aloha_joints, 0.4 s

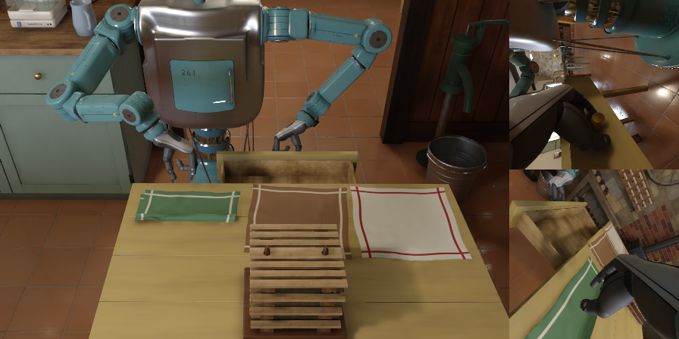R joints 71 30 -62 103 72 -67 -32, 516 -35 875, 26 -1 -97, 1 100 -1, 16, tips 15 25 124, 15 69 125, 6 43 74. L joints -47 85 -23 130 85 26 -112, 244 270 716, 71 0 -71, 0 100 0, 28, tips 16 -16 124, 15 -76 125, 6 -43 74. Torso joints 229. Base. Camera 1622 161 1779, -78 0 -62, 0 100 0
[-0.828, 1.492, -0.404, 2.277, 1.477, 0.453, -1.954, 0.30, 0.016, -0.016, 0.124, 0.015, -0.076, 0.125, 0.006, -0.043, 0.074, 1.247, 0.519, -1.085, 1.793, 1.252, -1.175, -0.551, 0.17, 0.015, 0.025, 0.124, 0.015, 0.069, 0.125, 0.006, 0.043, 0.074, 0.229, 0.000, 0.000, 0.000]

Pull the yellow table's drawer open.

[-0.755, 1.558, -0.541, 2.309, 1.497, 0.538, -1.975, 0.29, 0.013, -0.017, 0.124, 0.015, -0.076, 0.125, 0.006, -0.043, 0.074, 1.247, 0.519, -1.085, 1.793, 1.252, -1.175, -0.551, 0.17, 0.015, 0.026, 0.124, 0.015, 0.069, 0.125, 0.006, 0.043, 0.074, 0.229, 0.000, 0.000, 0.000]
